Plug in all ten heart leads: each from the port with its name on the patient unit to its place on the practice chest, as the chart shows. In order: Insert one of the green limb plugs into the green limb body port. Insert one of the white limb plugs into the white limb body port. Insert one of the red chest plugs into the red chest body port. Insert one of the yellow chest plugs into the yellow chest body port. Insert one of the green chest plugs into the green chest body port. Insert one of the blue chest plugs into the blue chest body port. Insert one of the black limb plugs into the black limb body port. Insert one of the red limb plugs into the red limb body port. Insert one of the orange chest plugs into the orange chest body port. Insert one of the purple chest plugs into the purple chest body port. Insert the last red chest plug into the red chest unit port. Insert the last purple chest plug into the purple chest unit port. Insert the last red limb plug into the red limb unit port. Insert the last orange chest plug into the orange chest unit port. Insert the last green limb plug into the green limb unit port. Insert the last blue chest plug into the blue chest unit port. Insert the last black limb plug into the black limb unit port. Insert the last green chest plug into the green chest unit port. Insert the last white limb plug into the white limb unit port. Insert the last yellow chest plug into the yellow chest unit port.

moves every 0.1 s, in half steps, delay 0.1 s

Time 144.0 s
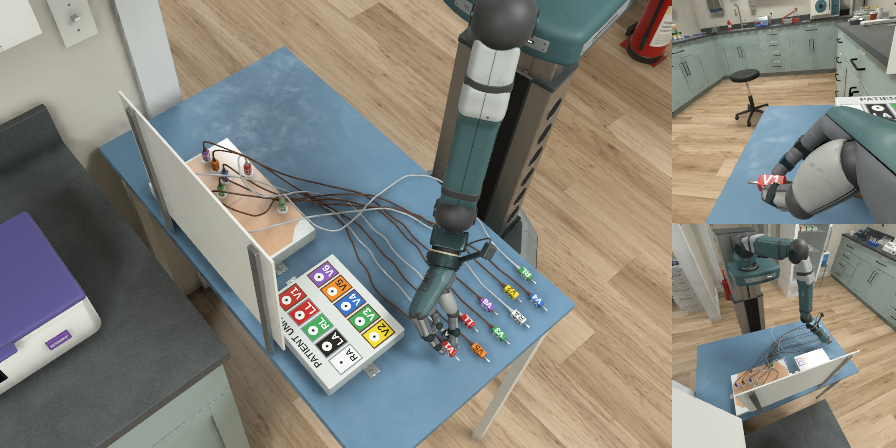C556 R556782380537569437414499449002t515534624i516557626m506544565e569668457

R417438530514482550500t500507498
R406454537517480554500t500506498
R401464541520480556500i501495498
R401470546523480555500i501494498m500500501
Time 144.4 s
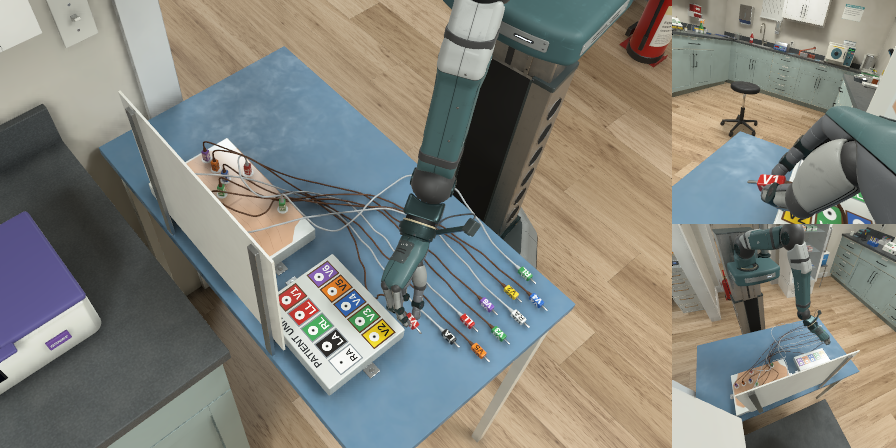C556 R535769388511587452430473434003t515533624i516557625m506545564e559651465

R402474549526480555500t500509497i501492497
R404478552527480556500t501512496i502489496m500500499
R405478555528480554500t501515495i502486495
R406480556531478553500t502516495i503485495
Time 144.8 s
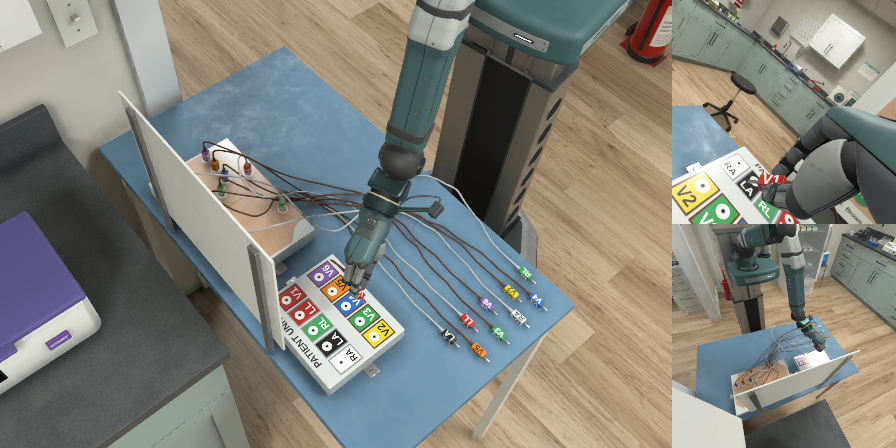C556 R515764398483593467452463420002t515534624i516557625m506545564e553646471

R408486553533476554500t501514495i502486495
R415500534533474554500t502515495i503485494
R422516510534472553500t501514495
R437544481530474543500t501513496i502487495
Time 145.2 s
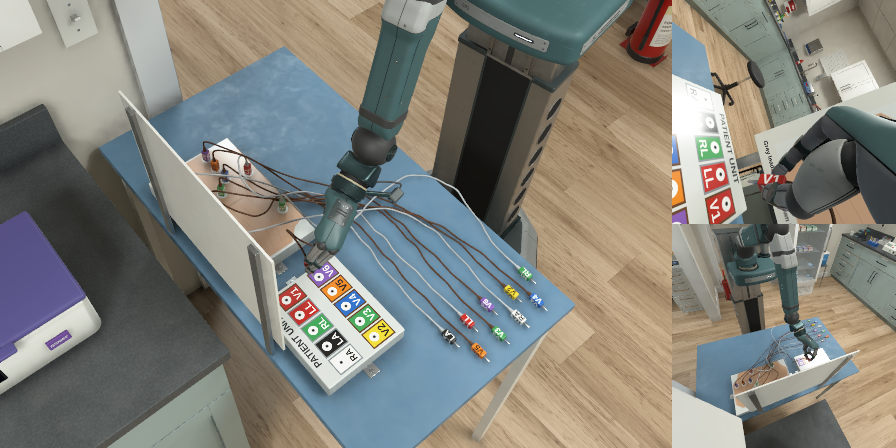C556 R495763408451585483482471406001t515535624i516557625m506545563e546644476

R457566463521478531500
R477566472511488516500
R494550490503496506500
R503526499
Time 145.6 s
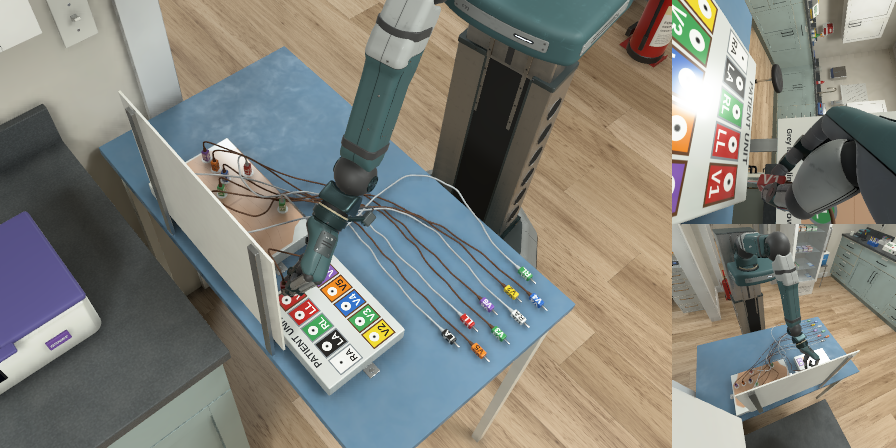C556 R486775402437576487499483402002t515534624i516557625m506545563e542658472

Rt501511497i502490497m500501499
R501500498t501507498i501494498
Rt501506499i501496499m500500501
Rt500505499
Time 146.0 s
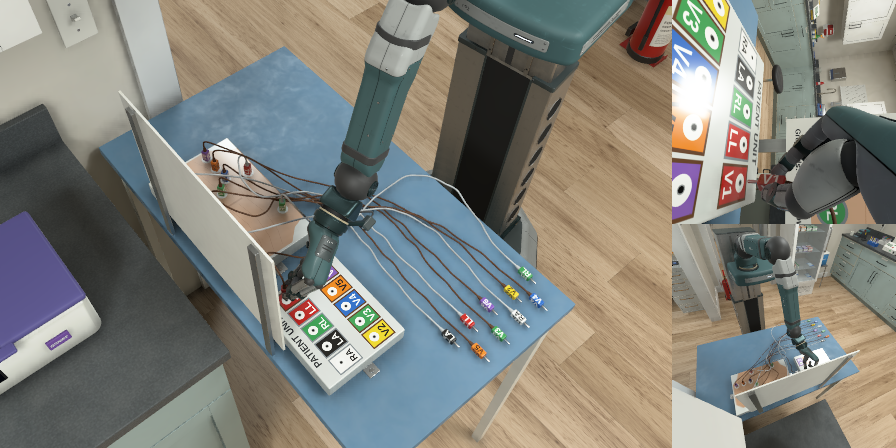C556 R487777402436576487499482402003t515534624i516557626m506546563e542662472

Rm500499502
Rm500499502
R502502501502500501500t500504499i500496499m500499502
R501504503506498501500m500500503
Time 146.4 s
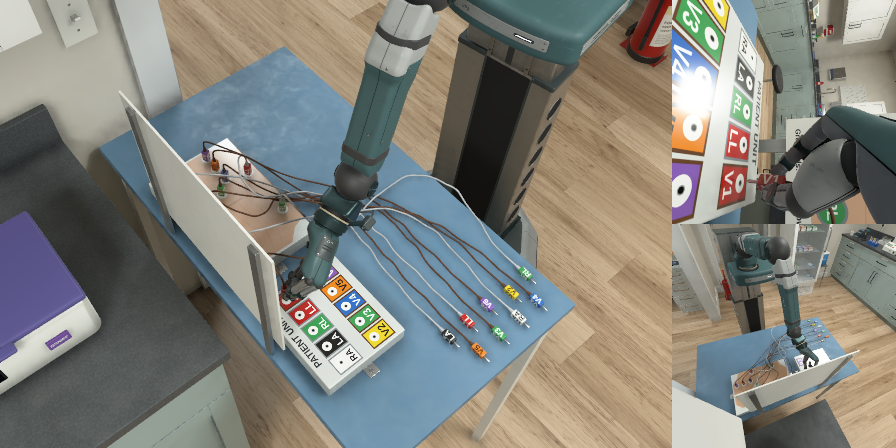C556 R487777402436576487500482402002t515534625i516558626m506544565e542662472

R501506503506496501500m500500502
R499504502503498502500m500500502
R502506501
R500510500
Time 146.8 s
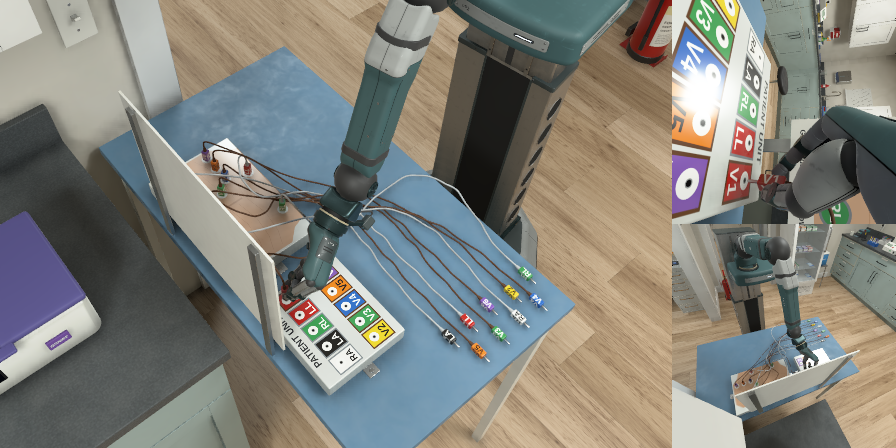C556 R487778403436576488501486401002t515534625i516558626m506544567e542662471

R500512500t500506498i501494498
R502512501t501512496i502488496
R502510501t502518494i503482493m500500498
R499510502t504520492i504480491m500500497
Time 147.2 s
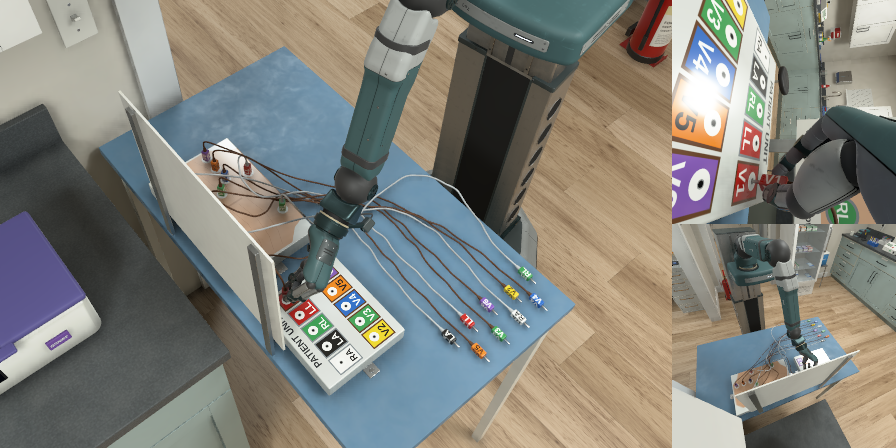C556 R487780403436576488502486401001t514535624i516558626m506544568e541664471

R499512502t505523491i505476489
R501516503t505526488i504473486m500500497
R500516504t506529486i503469483m500501498
R500516504t508533484i507466481
